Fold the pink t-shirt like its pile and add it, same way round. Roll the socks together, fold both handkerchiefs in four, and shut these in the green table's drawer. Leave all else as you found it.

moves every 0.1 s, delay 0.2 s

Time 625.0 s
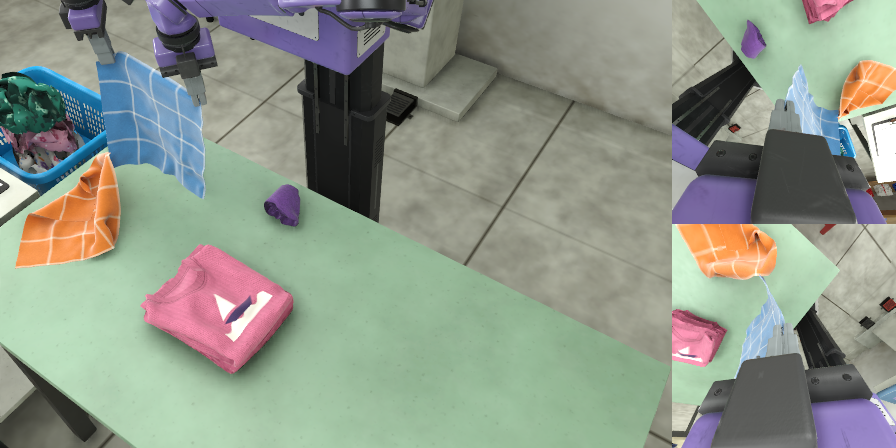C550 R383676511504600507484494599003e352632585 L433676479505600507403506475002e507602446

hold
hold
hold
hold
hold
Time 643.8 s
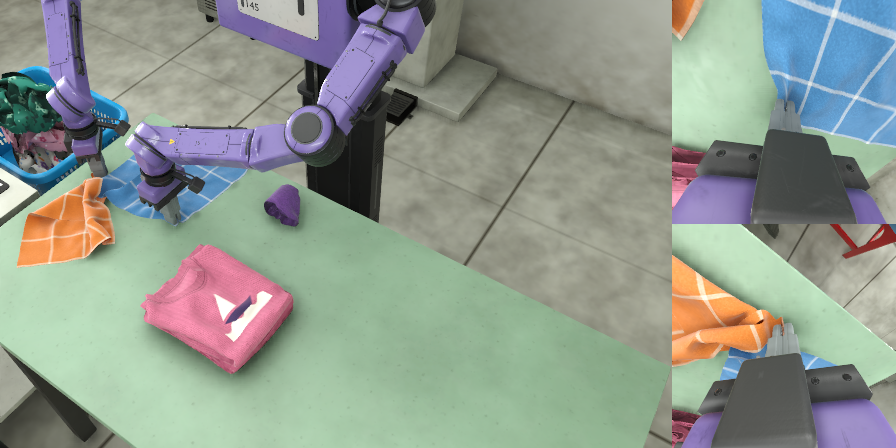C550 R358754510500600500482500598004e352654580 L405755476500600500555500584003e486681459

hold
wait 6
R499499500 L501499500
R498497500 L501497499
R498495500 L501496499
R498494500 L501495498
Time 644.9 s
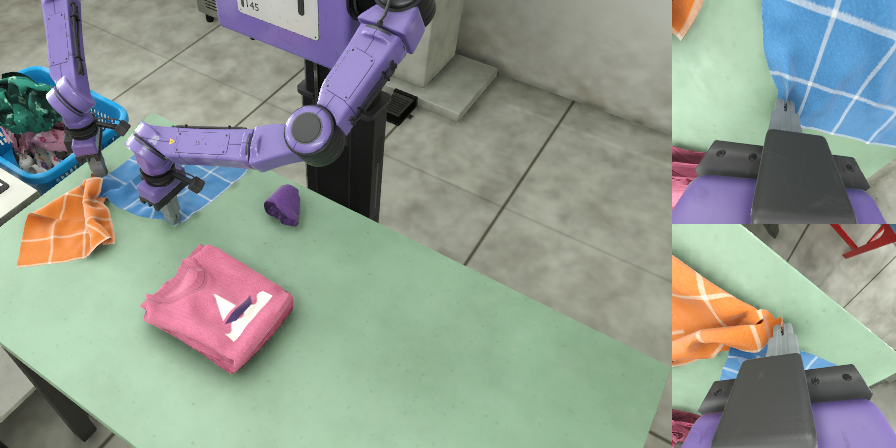C550 R357754510500600500482500598002e352654581 L405755476500600500555500584002e486681459

R497494501 L502496498
R496496501 L503497498
R495497502 L503499498
R494497502 L503499498
R493497502 L503500497
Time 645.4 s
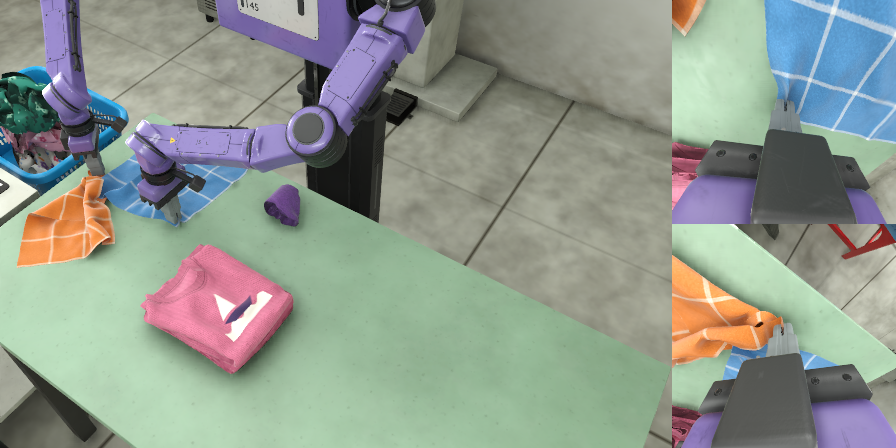C550 R356752510500600500482500598002e352653582 L406753475500600500555500584002e487680458

R492497502 L504499496
R492498502 L504500496
R491498502 L504499497
R492499501 L504500497
R492499501 L504499497
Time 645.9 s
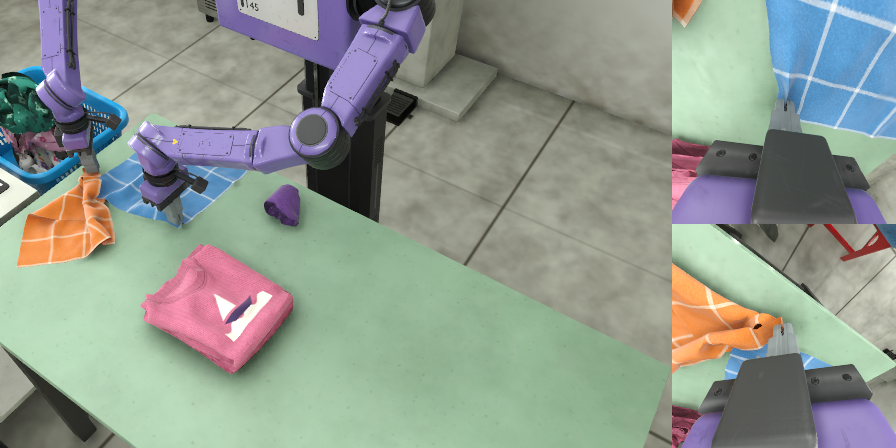C550 R353751511500600500482500598002e352652583 L407753473500600500555500584002e488680456

R493499501 L503500497
R494499501 L503500498e503503500
R496499501
L501500499
hold
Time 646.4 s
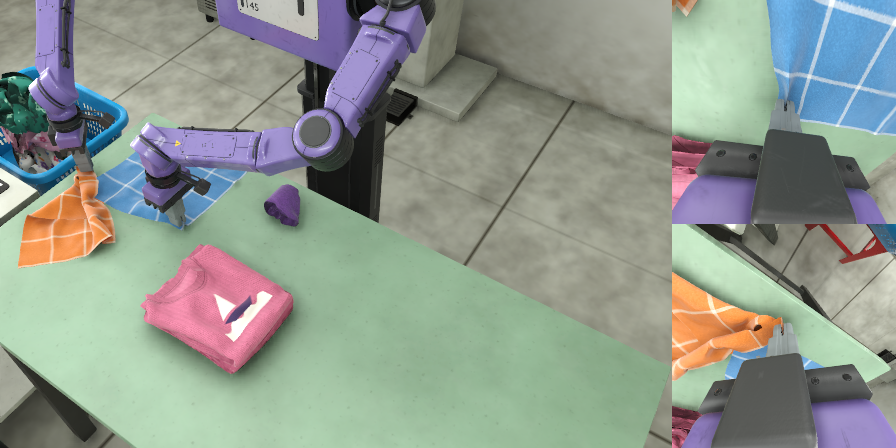C550 R349750512500600500482500598002e352652583 L409753472500600500555500584002e490680455

hold
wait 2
R499499501
R497498501 L501500500
R496498501
R496498501 L502500499
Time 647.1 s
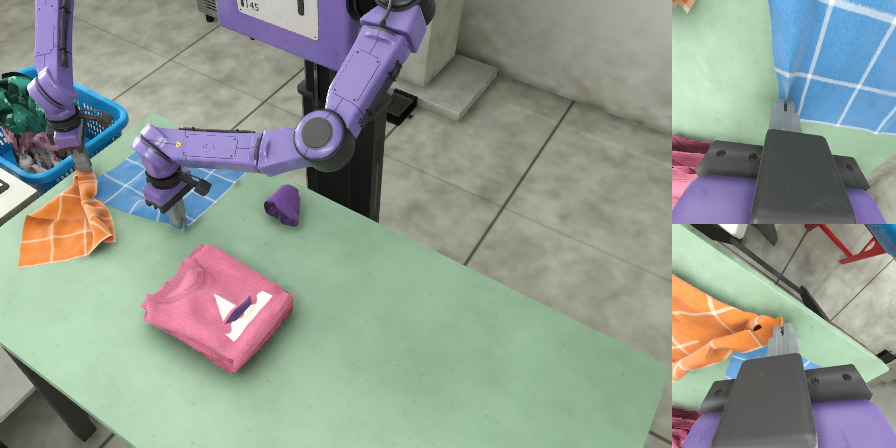C550 R349750512500600500482500598002e352651584 L409753472500600500555500584002e490680455

R497498501
R497498501
R497498501 L501500499
R497498500
R497498500 L501500499
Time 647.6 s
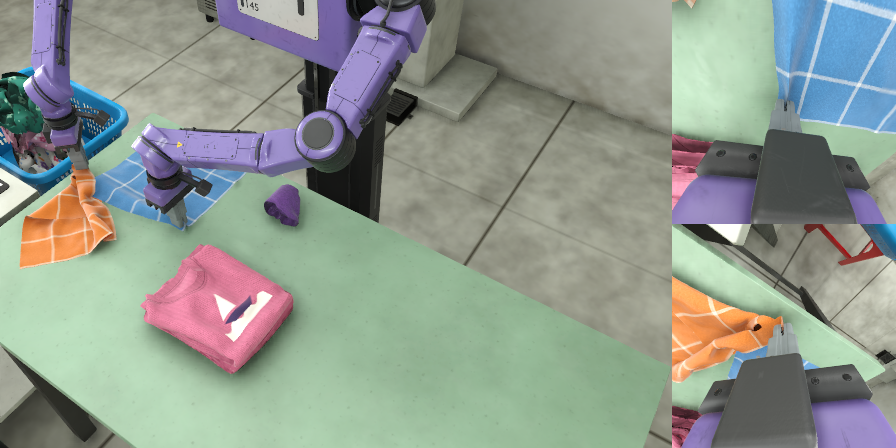C550 R347749512500600500481500598002e352651584 L410753472500600500555500584002e490680455

hold
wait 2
L501500500
R499499501
R498498501 L502500499
R498497501
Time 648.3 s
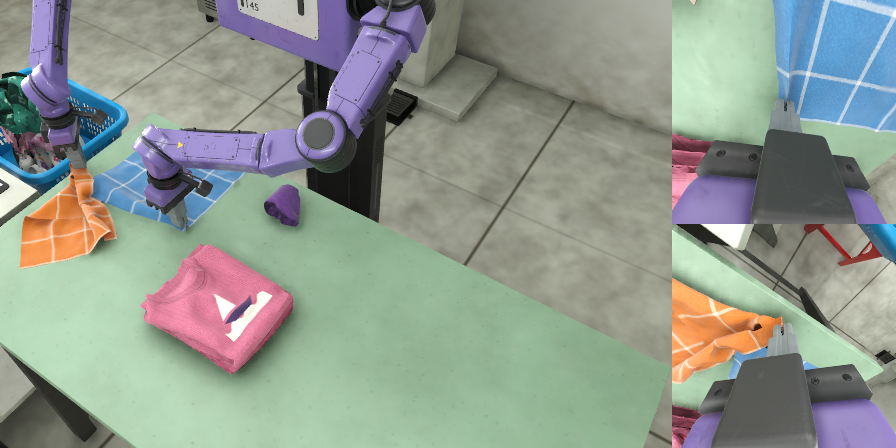C550 R346749512500600500482500598002e352651584 L410753471500600500555500584002e491680455

R498497501 L502499499
R498497501
R497497501 L502500499
hold
R497498501 L501500499
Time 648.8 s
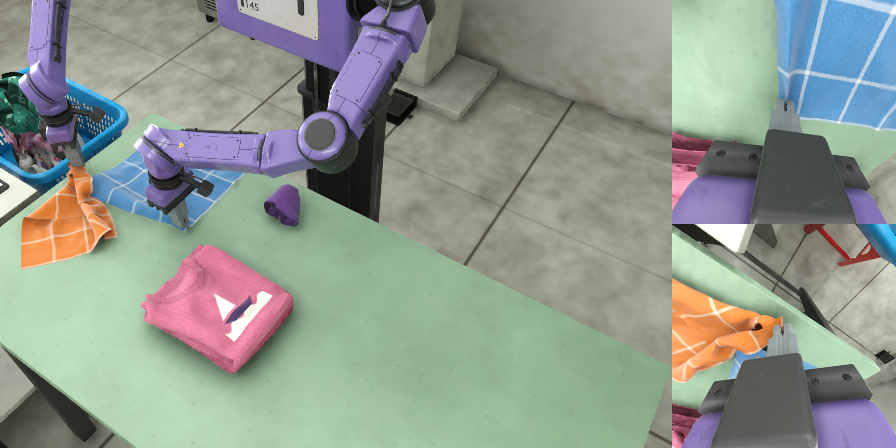C550 R345748513500600500482500598002e352650585 L410753471500600500555500584002e491680454

R498498501
L501500499
hold
L501500500
hold
hold
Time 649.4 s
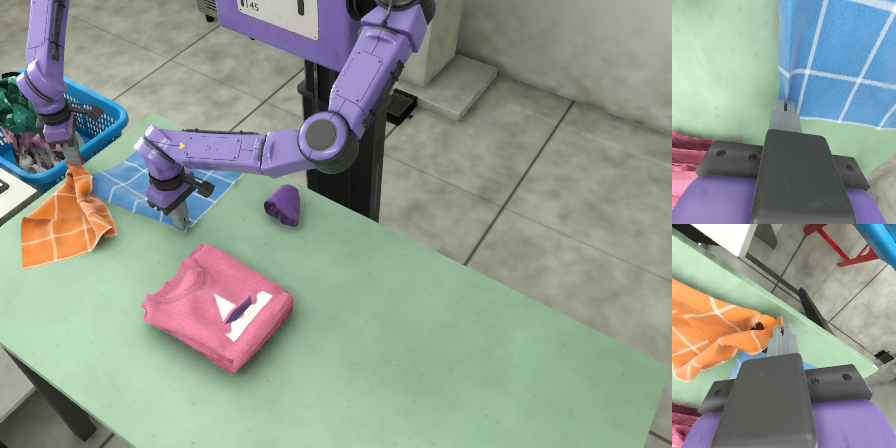C550 R344747513500600499481500598002e352650586 L411753471499600500555500584002e492680454

R499499500
L501500499
R498498500 L502500499
R497497501 L503500498
R497496501
R497496501 L503500498
R497496501 L503500498
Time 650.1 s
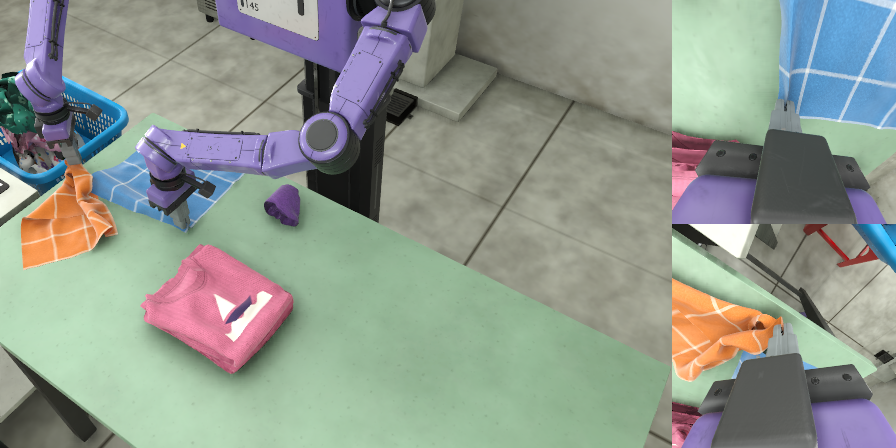C550 R344746513500600499481501598002e352650586 L411753471499600500555500584002e492680454

R496496501 L504500497
R496496501
R496496501 L504501497
R496497501 L503501497500500499500
R496498501
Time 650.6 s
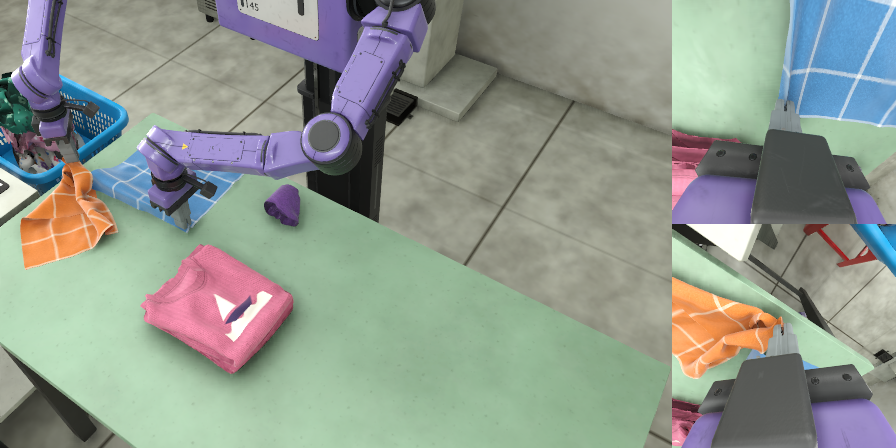C550 R343744513501600499481501598002e352649587 L412753470499600500555500584002e493680453

L503501498
hold
R497499502
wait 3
L503501497
R496499502 L504501497
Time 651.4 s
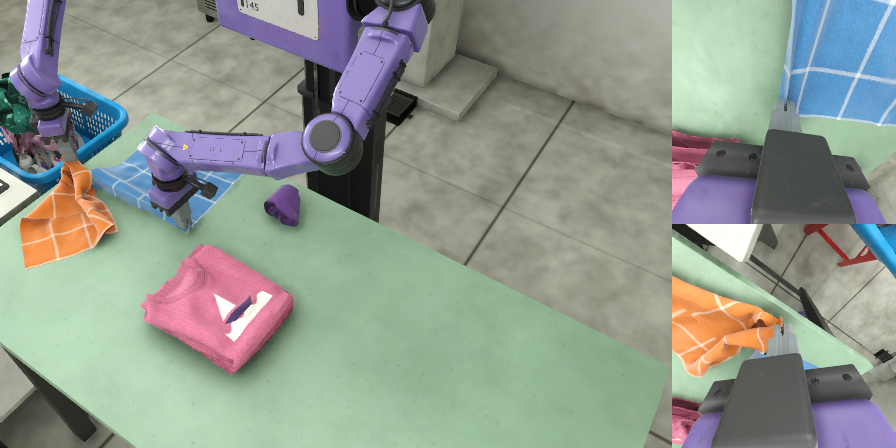C550 R343744513501600499481501598002e352649587 L412753470499600501555500584002e493680453

L505501496
R495498502
hold
hold
hold
R496500503501500502500 L505501496
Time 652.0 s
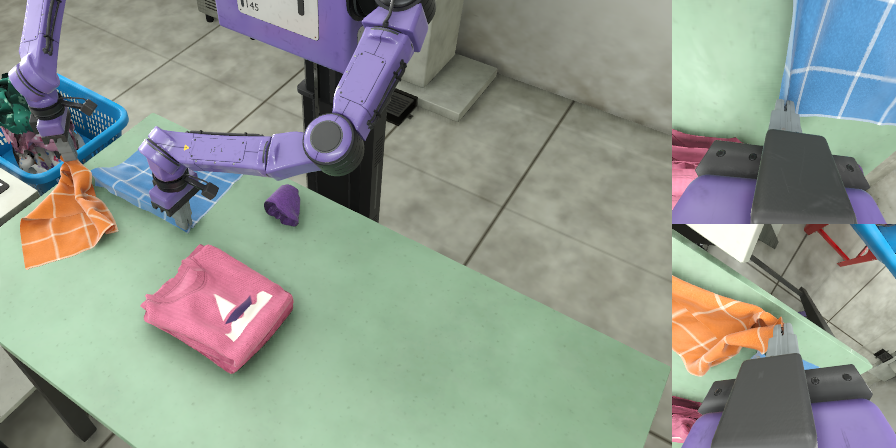C550 R342743513501600499481501598002e352649587 L412752470498600501555500584002e494680452

R495499503
L506501496
L506502496
R495499503
hold
hold
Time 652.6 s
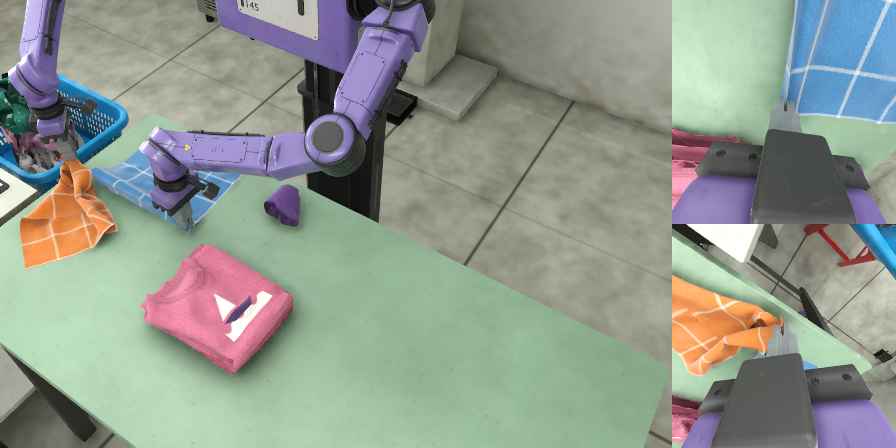C550 R342743513501600499481501598002e352649587 L413752470498600501555500584002e495680452

R494499503 L505502495
hold
R493499504 L506502494
Le504503500
L507502495
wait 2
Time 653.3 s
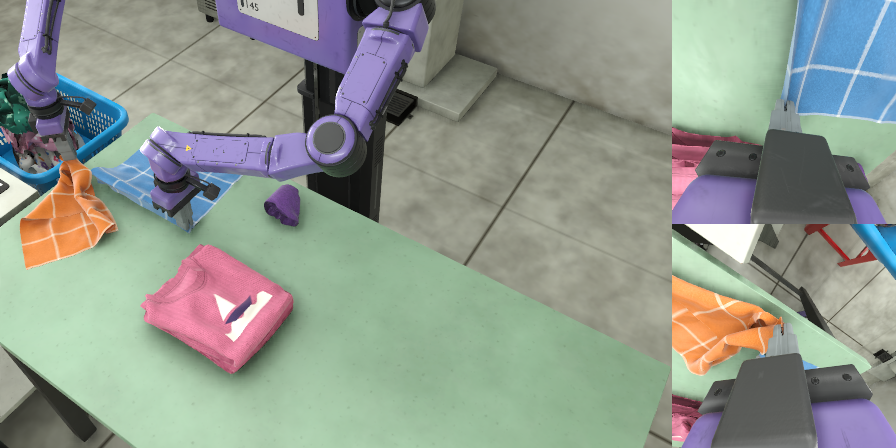C550 R342743513502600499481502598002e352649587 L413752469498600502555500584002e495680452

L505503495
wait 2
R493499503502496502500
R492499501501492502500
R491499500501488503500
R491499499501487503500
